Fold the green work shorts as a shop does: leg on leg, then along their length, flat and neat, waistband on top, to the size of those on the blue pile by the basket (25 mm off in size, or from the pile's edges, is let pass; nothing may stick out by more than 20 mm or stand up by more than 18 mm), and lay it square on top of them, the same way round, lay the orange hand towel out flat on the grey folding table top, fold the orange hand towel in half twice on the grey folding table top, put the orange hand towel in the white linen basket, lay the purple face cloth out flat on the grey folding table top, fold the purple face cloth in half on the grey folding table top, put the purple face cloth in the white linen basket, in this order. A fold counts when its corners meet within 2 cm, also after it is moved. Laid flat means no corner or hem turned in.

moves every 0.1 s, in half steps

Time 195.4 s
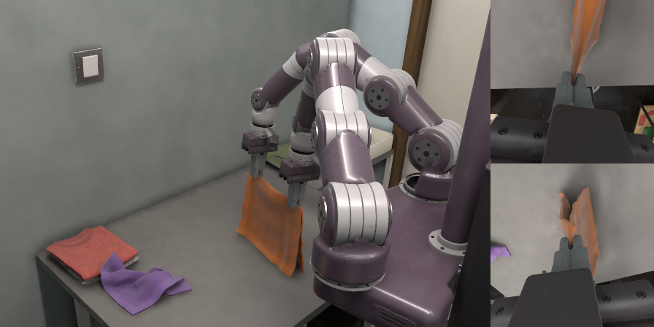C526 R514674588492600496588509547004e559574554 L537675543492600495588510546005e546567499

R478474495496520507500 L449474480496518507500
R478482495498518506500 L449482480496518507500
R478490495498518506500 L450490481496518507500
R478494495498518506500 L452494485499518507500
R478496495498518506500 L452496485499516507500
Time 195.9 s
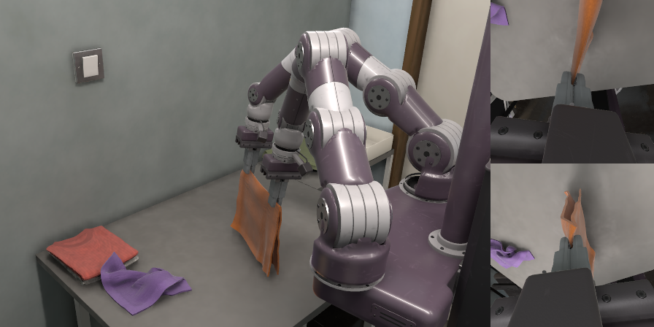C526 R508671587486599495594515532004e559573553 L524672539485599495594516531005e541563495

R478496495498518506500 L452496485498516506500
R478496495498518506500 L451496487498516506500
R477496493498518506500 L449498488499516507500
R476496495500518506500 L448498490499516507500
R476496495500516506500 L447496491499518504500
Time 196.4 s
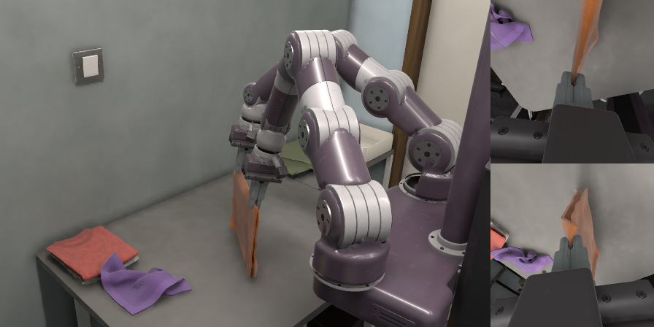C526 R502670586480598496597520516004e557574552 L510672536480598496597520516005e535563494

R476498495500516506500 L444496491499518504500
R476498495499518504500 L444498491500516506500
R473496495499518504500 L446498493500516506500
R473496495500518506500 L444496494500516506500
R474498496500516506500 L447498494500514506500
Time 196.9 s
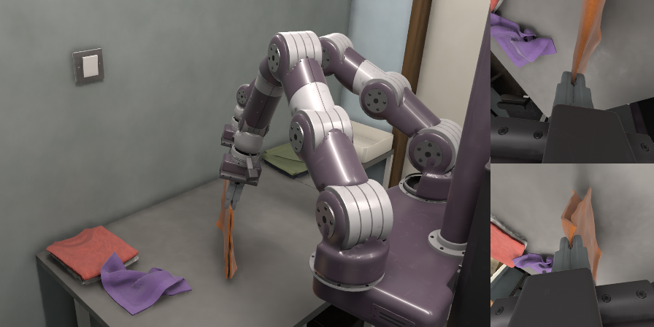C526 R494670585476597499597524501004e555576550 L495671535476597499597524501005e528563492

R478498495500514503500 L453498494500514506500
R483498496500510503500 L464498496500512503500
R487496497500508503500 L473498498500508503500
hold
hold
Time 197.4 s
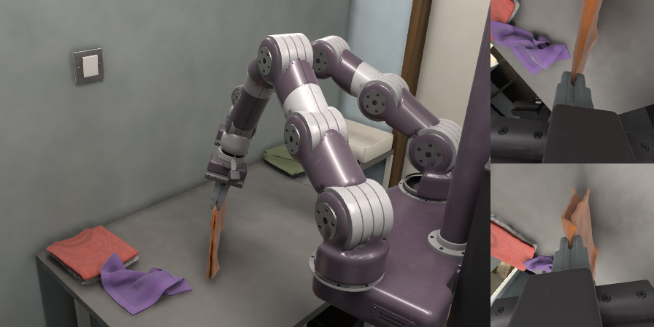C526 R491670585474597501597526495004e553577549 L487672534474597501596526494005e523564491

L501496498
R501498498
hold
hold
hold
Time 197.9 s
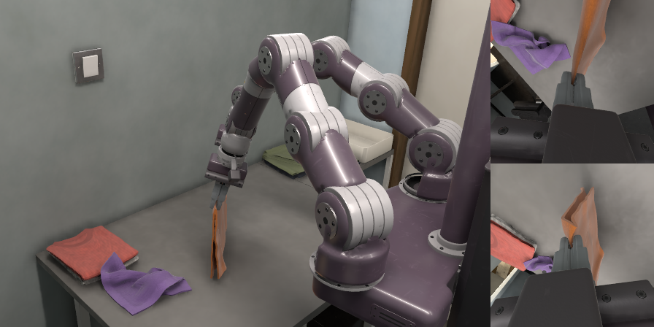C526 R491670585474597501597526495004e553577549 L487671534474597501596526494005e523564491

hold
hold
hold
hold
hold
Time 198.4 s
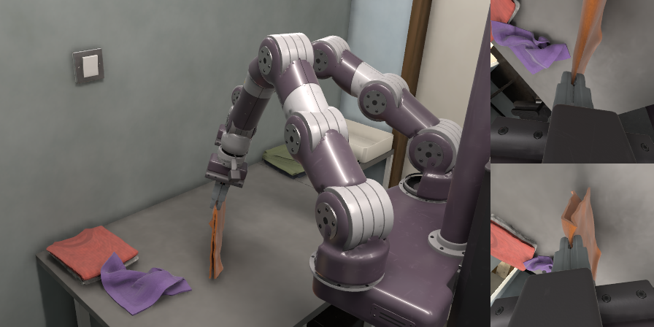C526 R491670585474597501597526495004e553577549 L487671534474597501596526494005e523564491

hold
hold
hold
hold
hold
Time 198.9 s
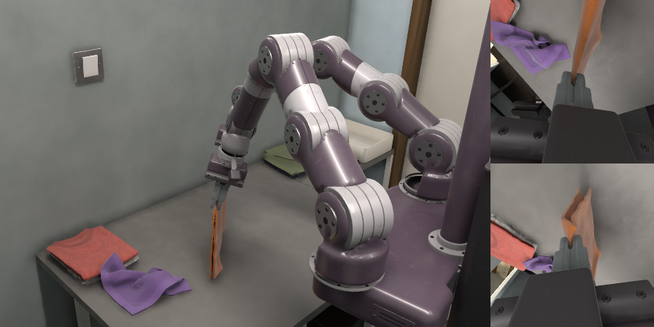C526 R491670585474597501597526495004e553577549 L487671534474597501596526494005e523564491

hold
hold
hold
hold
hold
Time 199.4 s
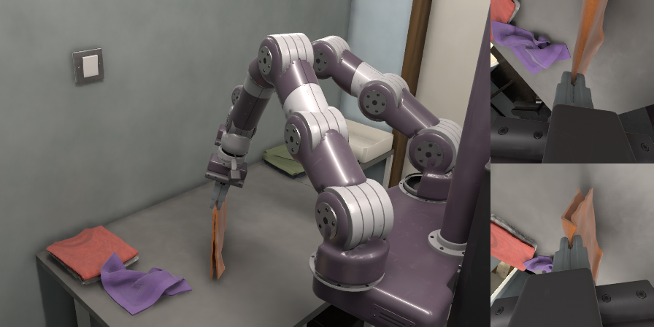C526 R491670585474597501597526495004e553577549 L487671534474597501596526494005e523564491

hold
hold
hold
hold
hold
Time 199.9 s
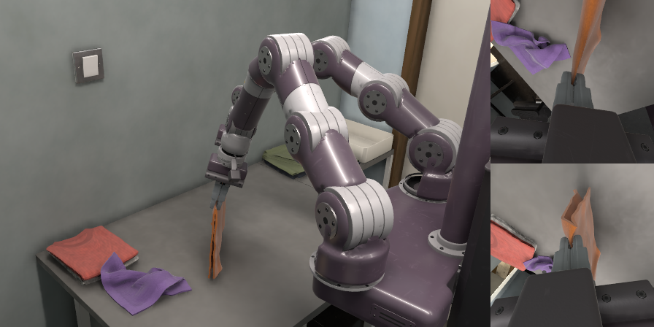C526 R491670585474597501597526495004e553577549 L487671534474597501596526494005e523564491

hold
hold
hold
hold
hold
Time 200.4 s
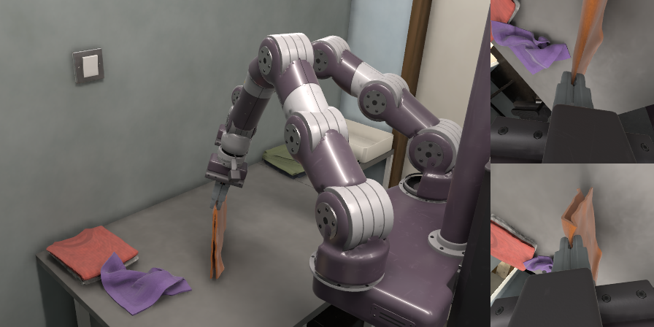C526 R491670585474597501597526495004e553577549 L487671534474597501596526494005e523564491

hold
hold
hold
hold
hold
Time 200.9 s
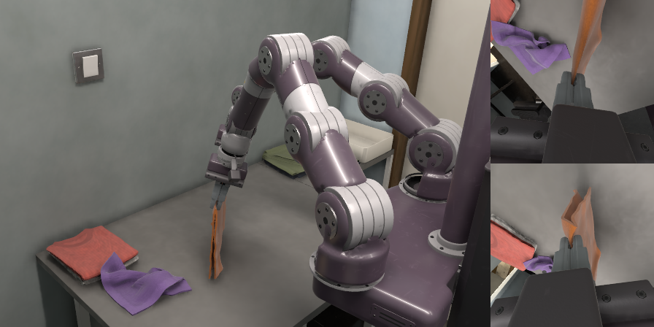C526 R491670585474597501597526495004e553577549 L487671534474597501596526494005e523564491

hold
hold
hold
hold
hold
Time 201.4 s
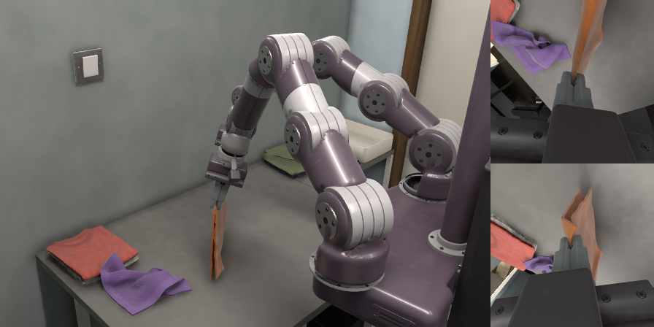C526 R491670585474597501597526495004e553577549 L487671534474597501596526494005e523564491

hold
hold
hold
hold
hold
hold
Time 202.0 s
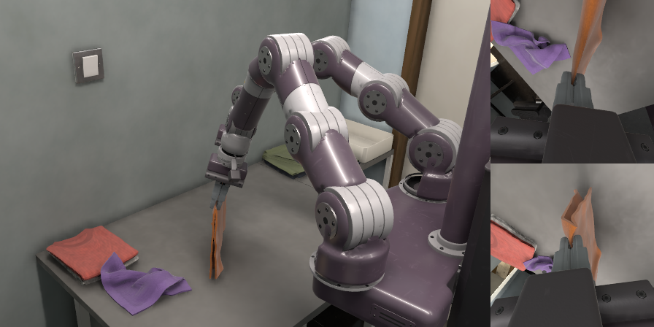C526 R491670585474597501597526495004e553577549 L487671534474597501596526494005e523564491

R508502497 L508504497
R515508497502502501500 L515508497
R524514497500502503500 L524514497500500503500
R531518495500502503500 L530518496500502506500
R538522496502502504500 L536524494500502506500
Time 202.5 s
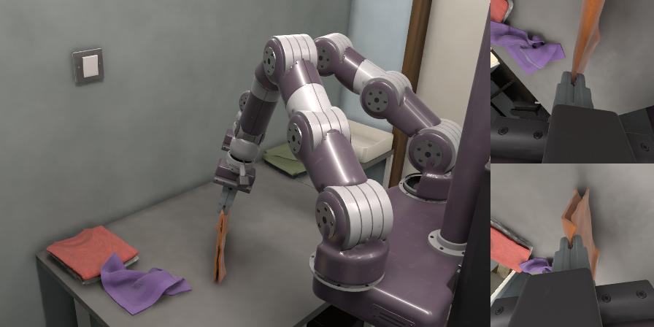C526 R496674584473596501596528494004e555576550 L493675534471596501596529494005e526565493

R539522497500502506500 L538526496502500504500
R541526496499500504500 L539526494502500504500
R541526496502500504500 L539526494499500504500
R539526494502502504500 L539528494499500504500
R539526494500502506500 L538528496502500504500
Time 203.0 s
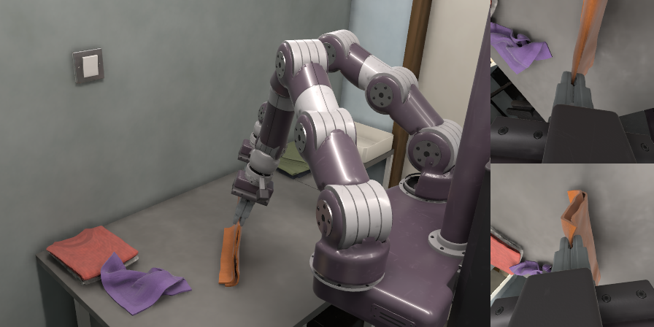C526 R506682584468595502595532494004e559574552 L503683533467595501594533494005e532568497

R538528496 L538528496502500504500
R536528494499500504500 L536530494502500504500
R536530494499500504500 L536530494500500506500
R536530494502500504500 L536530494
R536530494502500504500e511516515 L535530493500500503500
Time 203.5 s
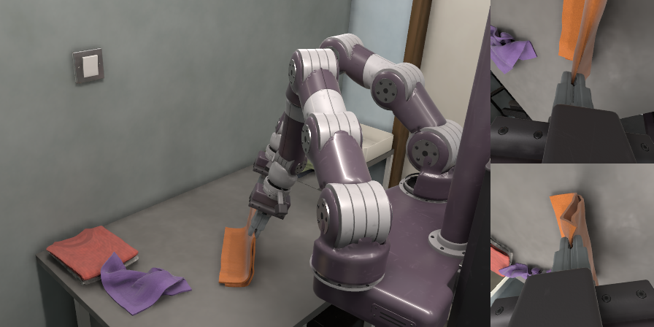C526 R516690584464593502593536495004e562577556 L513691533464593502593537495005e538574503

R536530494e511516515 L534530495502500504500e514514512
R535532493499502504500e514522515 L534532495e512514510
R534532495500500506500 L534534495500500506500
R534532495500500506500 L534534495
R532530493 L532532496500502506500
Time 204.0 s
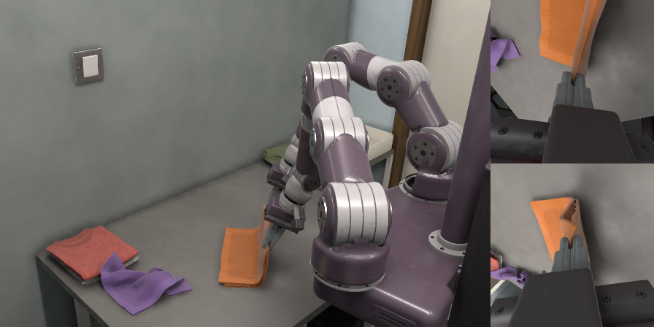C526 R525699583460592502592540494004e566583559 L522701532460592502591540495005e546581507

R533530492502500504500 L534532495
R533532492500500506500 L534532495500500503500
R534530495 L534530495502500504500
R534530495500500506500 L534532495502500504500
R534530495 L535532496502500504500
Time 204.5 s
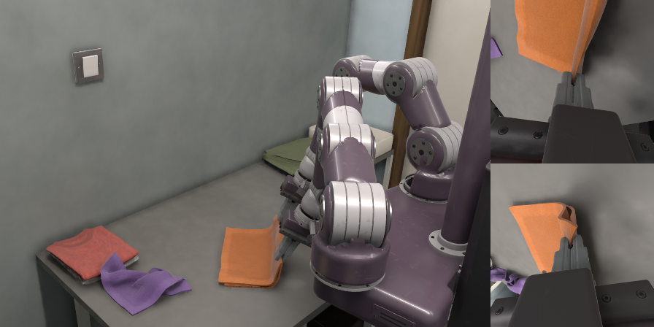C526 R534708582457590502590544495004e573591560 L530710532456590502590544495005e554590511

R534530495500500506500 L534530495500500503500
R534530495 L534530495500500503500
R535530493500502506500 L535530496502500504500
R535528493500502506500 L536530494500500506500
R535526493500500506500 L536528494
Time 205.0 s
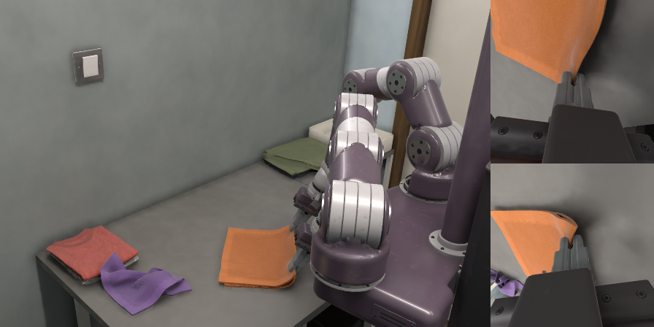C526 R543717582453588502588547495004e580599562 L540718531452588502588548495005e564599512

R532526493 L534526495500500503500
R528522495502500504500 L530522496502500504500
R522516496 L522518496
R517510496500502503500 L517512496
R508504497 L508506497
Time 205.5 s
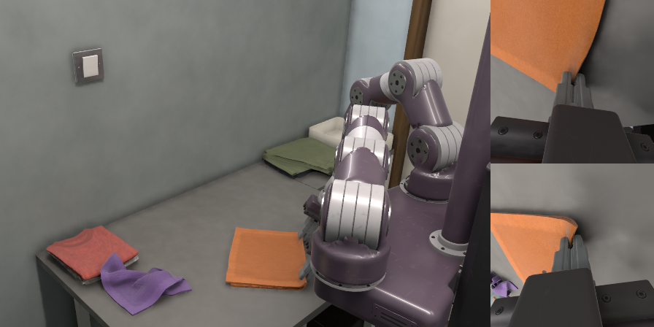C526 R549722581450587503587550495004e585604564 L546723531450587503587550495005e571606512

R503500497
hold
hold
R501496498500498500510 L501496498500500503505
R501494498500498500516 L503494497500500503515
R503492497 L503492497500500500500
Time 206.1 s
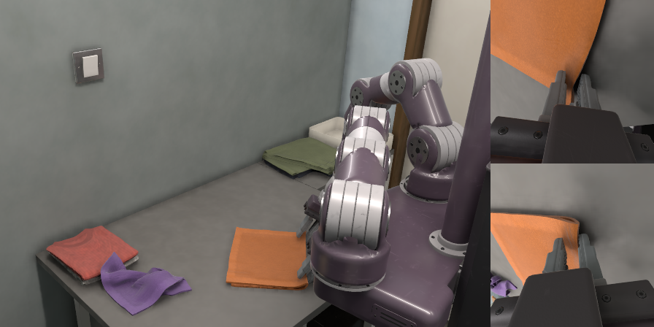C526 R550722581451587502587549495020e585604564 L546723531449586503586551495020e572606511

R503492497500500500511 L501492498500500500511
R503492497 L501492498
R501492498500502500512 L503492497500500500512
R501492498 L503492497
R501490496502500501512 L503492497501500498512
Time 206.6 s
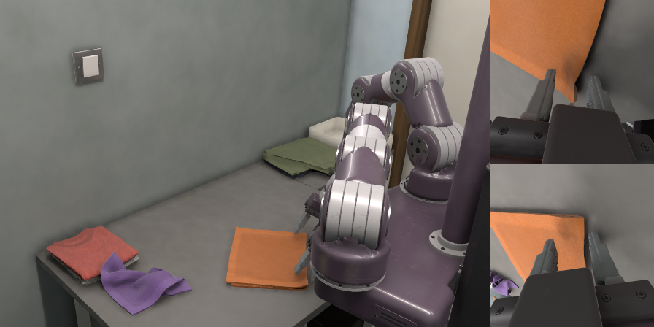C526 R550720581451587502587549495043e586603564 L547721531450586502586550495043e572604511

R503490497 L501490498
R501490498 L500490497500500500500
hold
hold
hold
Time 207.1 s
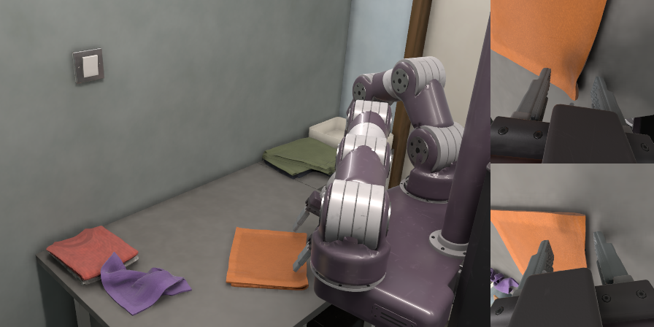C526 R551719581450587503587550495055e586602563 L547720531450587503586550495055e572603511

R500488497500500497500 L501488498500500497500
R500476497500500494503 L501476498500500494503
R500464497498500490500 L500466497499500492500
R503460497498500487500 L500460497499500489500
R501472498 L498472496
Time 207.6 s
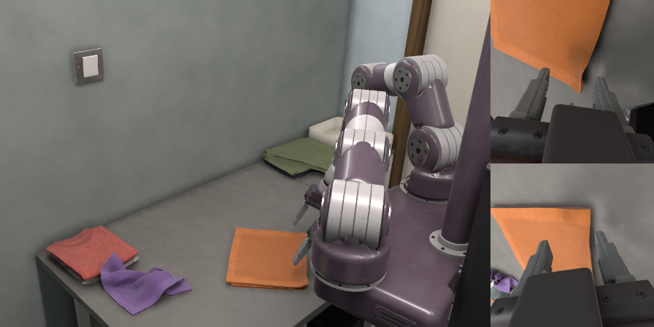C526 R551712581456590502590544494058e584594562 L547714531455589502589545494058e569595510

hold
hold
L501498498
hold
hold
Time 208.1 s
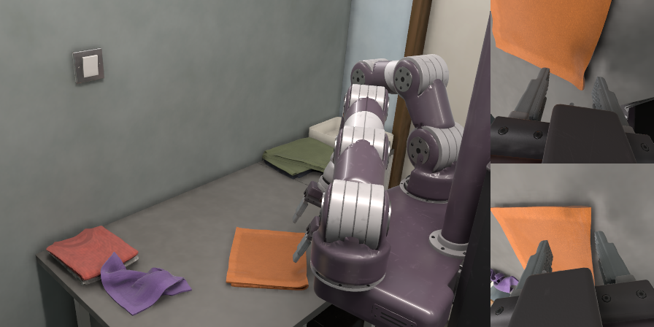C526 R551711581457590502590543494058e584593562 L547712531456590502590544494058e568594510

hold
hold
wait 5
R500494497501500498503 L500496497501500498503
R500484497501500496500 L500484497501500496500
R500474497502498491500 L500474497502500491500
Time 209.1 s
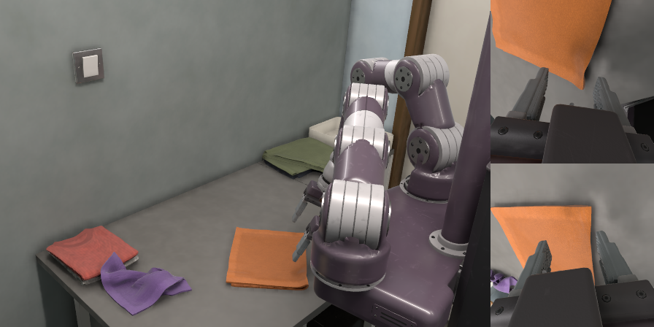C526 R551710581458591502591542495061e584591562 L547711531457590502590543495061e568592509

R498474496504498490500 L498474499504498490500
R495480496505498491500 L497480497505498491500
R494482495507496492500 L498484499507496492500
R492484493507494492500 L498484499504494493500
R488484492505492491500 L497484500504492493500
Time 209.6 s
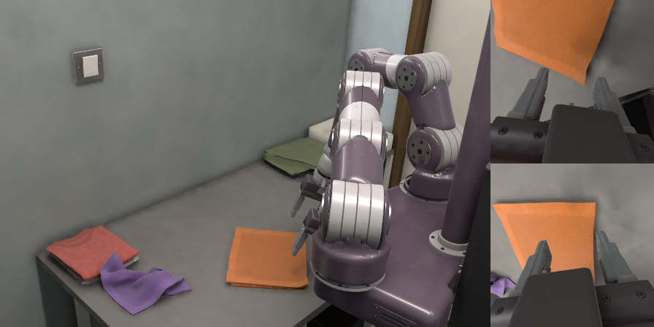C526 R549705581465594505594535499061e581585558 L547706531465593505594535499061e564585508

R484484491504490493500 L496486499505490491500
R481486491504488493500 L494486498505490491500
R479488490505488491500 L493486499505488494500
R478486489504486493500 L493488499505486494500
R475486486504486493500 L494488500504486493500
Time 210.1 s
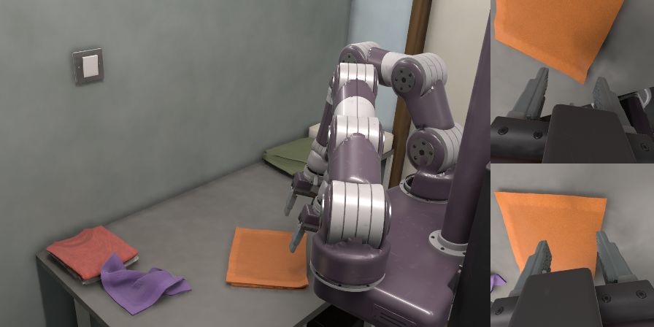C526 R544701579472596506596527511061e574581556 L545703531471595506595529510061e560581507

R471488485504484493500 L493488502505484491500
R468490485504482493500 L492490501505482491500
R466490484504480493500 L490490499504480493500
R463488484504478493500 L490490502502480491500
R461488484504476493500 L490490502502478491500
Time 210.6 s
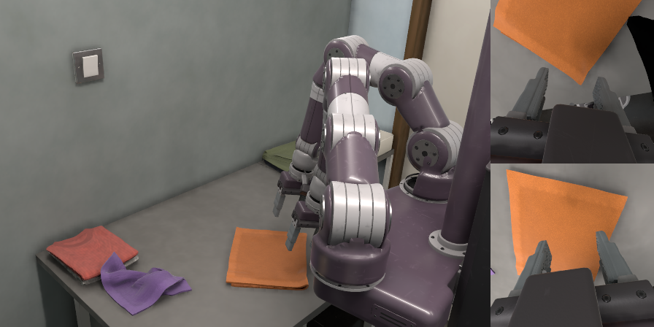C526 R535699575478598505594520528061e564577555 L543700532477597505594521528061e555578506

R456490483502476494500 L489492504504476493500
R452490482504476495500 L489492504504476493500
R449490480504474495500e479498490 L487492502502474491500e479548402
R445490479502472494500e484502488 L486492501502472491500e478566381
R446492477502472491500 L489498488502466489500
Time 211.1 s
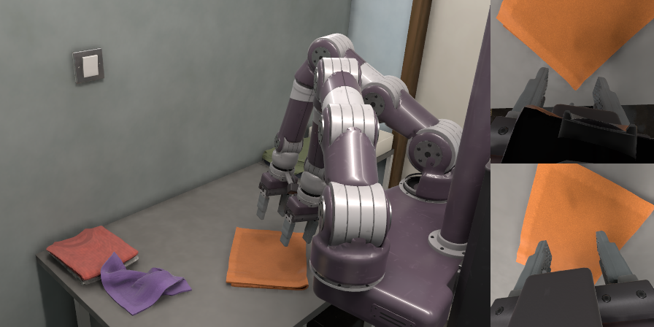C526 R523697570484599501585513551061e555577551 L539698537481598504588515545061e551579503

R443494477507472492500 L489498480503460484500
R442496476507470492500 L487498478502456483500
R438494473504468493500 L486500488499460486500
R439496476502468494500 L485498503501464490500
R437496478501466493500 L483498507501466490500
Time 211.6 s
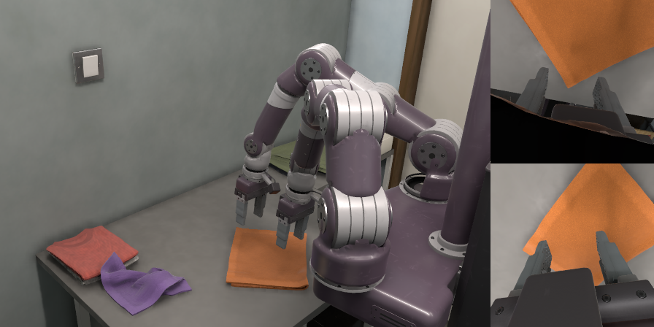C526 R508696563492600501568505573061e546582543 L536697535492600501568505573061e545586491

R437496472501464493500 L483498507501466490500
R440496472501466493500 L486498504499466492500
R446498474501470493500 L486498501501470493500
R457498479500478494500 L490498502501476496500
R471498485500484497500 L493498502500484497500
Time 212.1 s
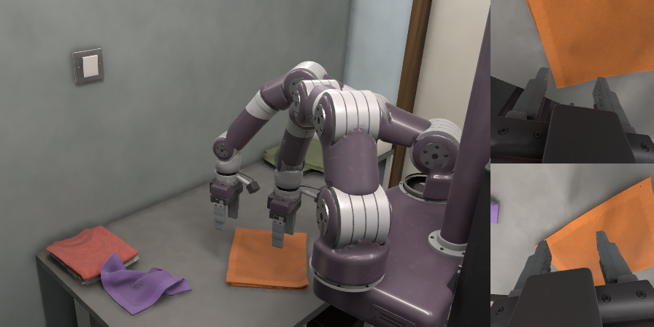C526 R493696556500600500545500589061e539591537 L532697537499600500545501589061e540586492

R487498494e494512495 L497498500500492497500e495508496
R497498497500496500500
hold
hold
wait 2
R500498500
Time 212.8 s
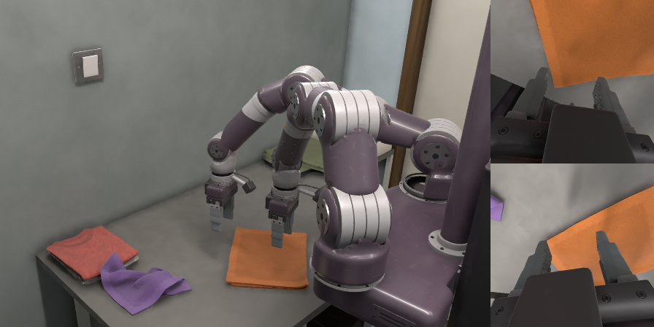C526 R491696556501600500541500591061e539592536 L531697537500600500542500591061e540587492

R502498501
hold
hold
hold
hold
Re498502499 Le502514489
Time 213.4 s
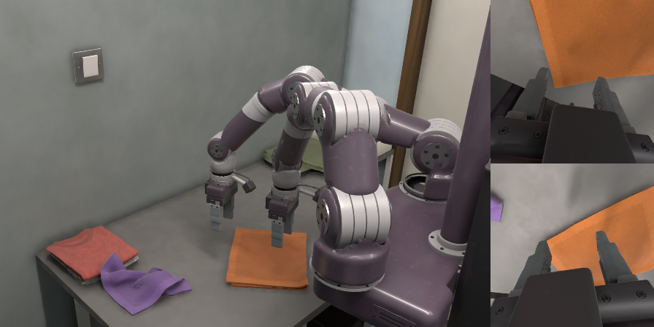C526 R491696556501600500541500591061e539592536 L531697537500600499542500591061e540587492

Re500502503 Le503522481
hold
Re500502500 Le501510493
hold
hold
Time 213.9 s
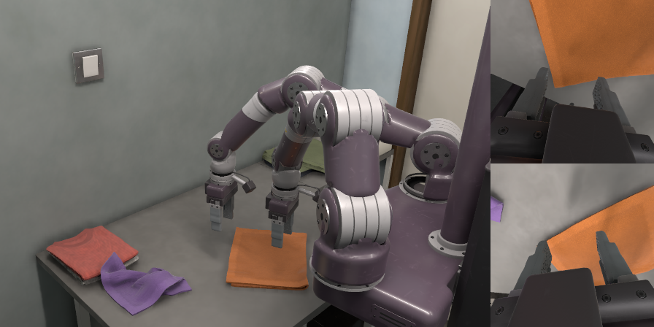C526 R491696556501600500541500591061e539592536 L531697537500600499542500591061e540591489

hold
B499496503
B498487512
B496474524
R506498502 B494461535
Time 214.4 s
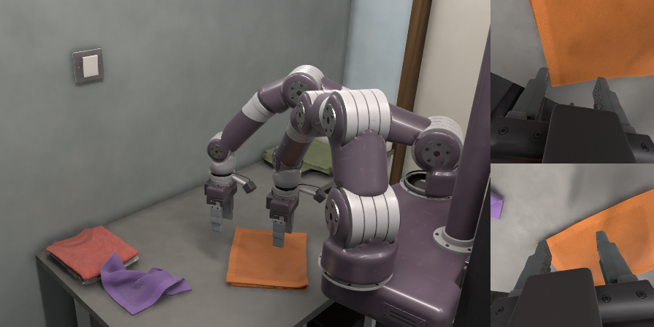C526 R491696555501600501536499593061e540592538 L533697538501600500537500593061e544590490

B493451544
B492443550
B492439554
B492437556
B492439555
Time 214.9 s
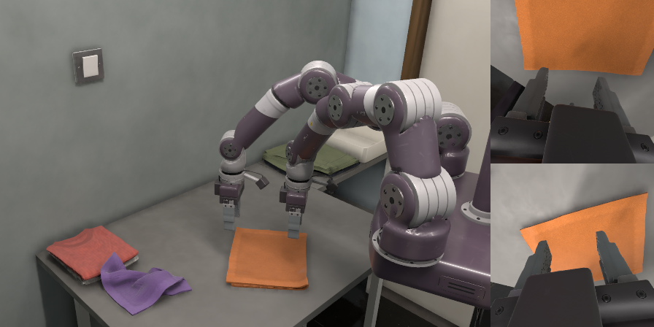C526 R498696558501600500518500598061e548592549 L542697549500600500519500598061e560591503

B493444551
B494452543
B495462534
B496474524
L500498494 B498487512
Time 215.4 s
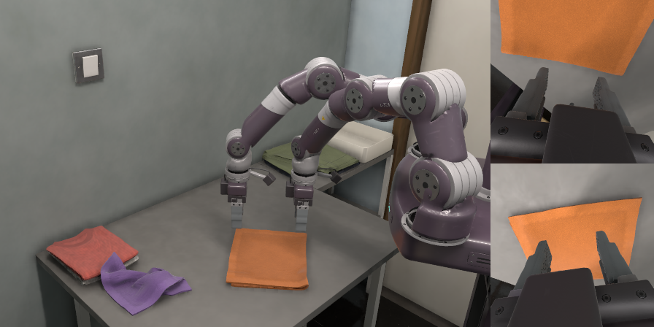C526 R501696560501600500505500600061e552593558 L546697557500600499506501600061e571591514

hold
hold
hold
hold
hold
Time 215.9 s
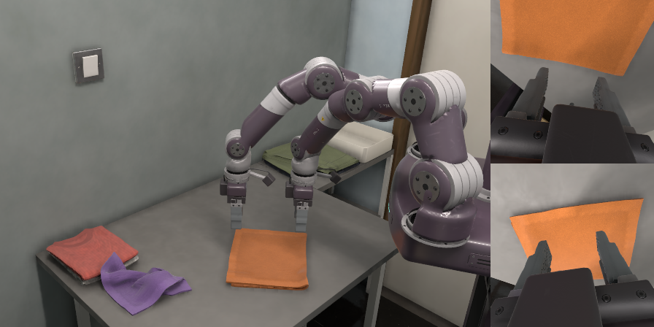C526 R501696559501600500505500600061e553592559 L546697556500600500505500600061e572591515

hold
hold
hold
R503510497 L501510496
R503524497500500500497 L501524496500500500497
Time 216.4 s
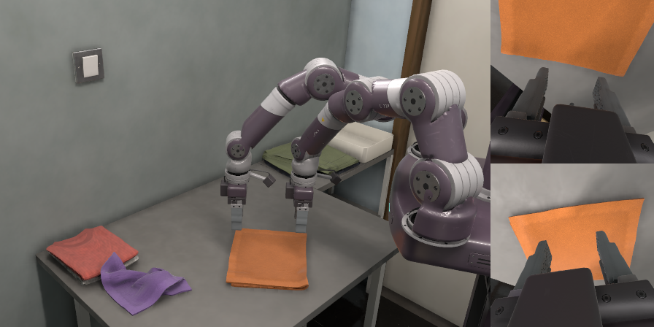C526 R501698559501600500505500600060e552593559 L546699556500600500505500600061e572591515

R501540496500502500500 L502542494
R500552494 L501554493500502500500
R501564493 L501564490502502501500
R501568493500502503500 L501568490
R502566494 L501564490
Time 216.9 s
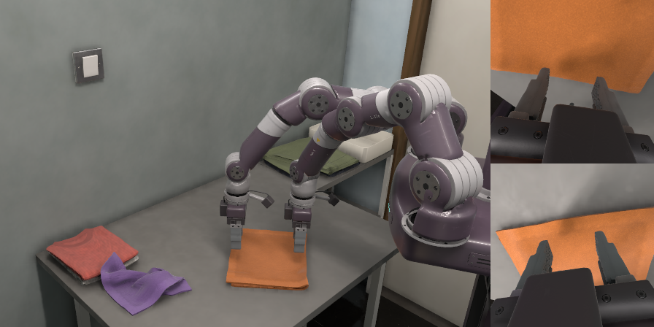C526 R501714558500600500506500600058e550605558 L546715554501600500506500600058e569602518

R502558494499502502497 L501558490502502501500
R501544496499502502497 L501544493502502501497
R503530497 L502532494
R501514498 L503514497
L503504497
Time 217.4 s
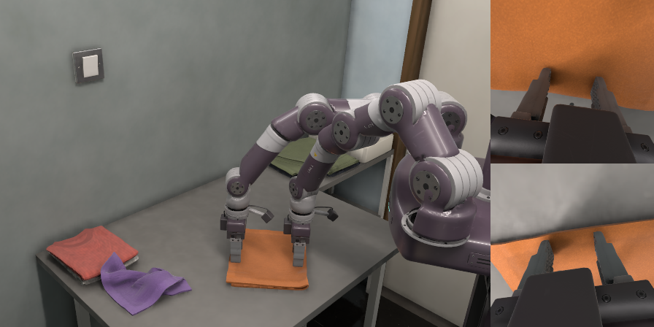C526 R501723557500600500507500600055e549615557 L546724553500600500507500600055e568610519

R501498498
hold
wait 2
R503500500
R503502500 L501502498
R501504498 L501504498
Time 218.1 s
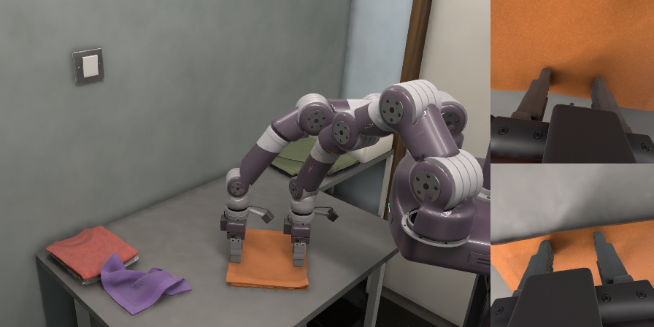C526 R501723557500600500507500600055e549616557 L546725553500600500507500600055e568610519

R501506498 L501504498
R501506498 L501504498
R501506498 L501504498
L501504498
hold
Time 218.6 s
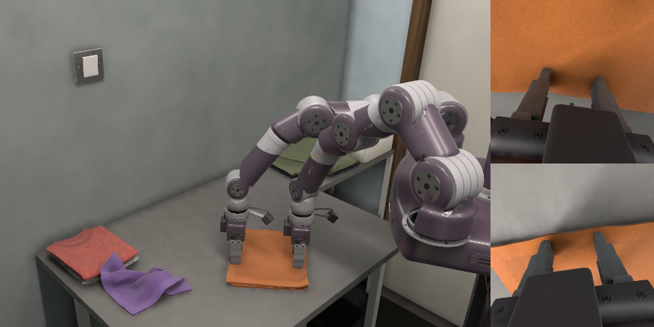C526 R501724557500600500507500600055e549617557 L546726553500600500507500600055e568611519

R503504500500500500495 L501504498500500500495
hold
hold
hold
R501504498500500500496 L501502498500500500495
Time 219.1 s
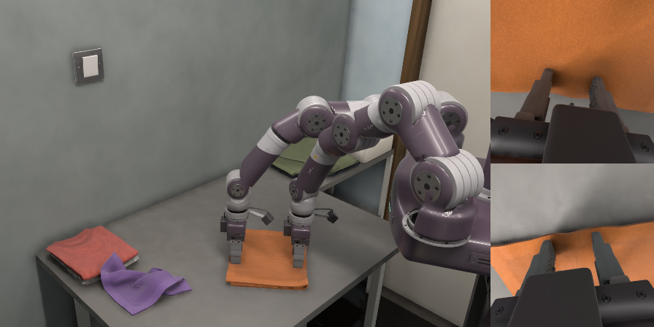C526 R501724557500600500507500600046e549617557 L546726553500600500507500600046e568611519

hold
L501504498
hold
R503504500500500500494 L501504498500500500496
hold
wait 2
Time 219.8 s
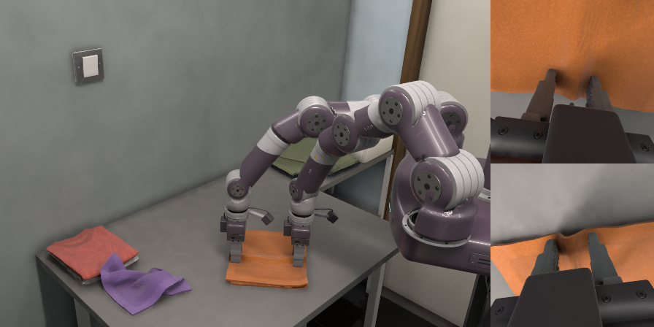C526 R501724557500600500507500600041e549617557 L546726553500600500507500600042e568611519

R503506500500500500496 L501502498500500500494
hold
R503504500 L501504498
hold
R503504500500500500494 L501504498500500500496
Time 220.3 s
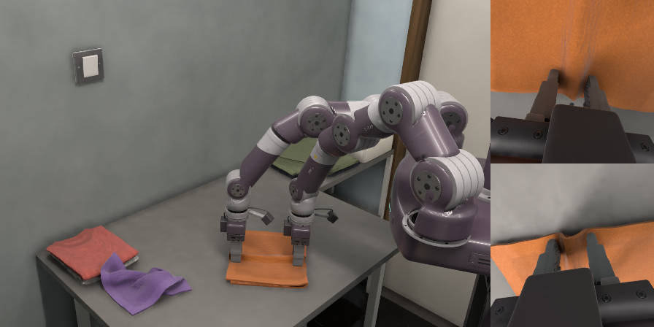C526 R501724557500600500507500600031e549617557 L546726553500600500507500600032e568611519

hold
hold
hold
R501504498498502499496 L501504498500500500494
hold
R503506500500500500500
